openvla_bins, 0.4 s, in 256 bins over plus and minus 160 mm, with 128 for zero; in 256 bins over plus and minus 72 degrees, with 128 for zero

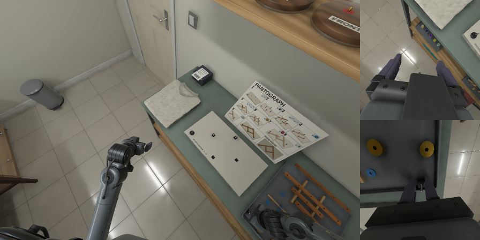R 366 483 702, 0 43 90, -71 64 -30, 26. L -207 121 719, 9 -4 100, 98 21 -8, 94. Base. Camera 864, 0 -43 -90

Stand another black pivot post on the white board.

128 128 128 128 128 128 26 128 128 128 128 128 128 255 128 128 128
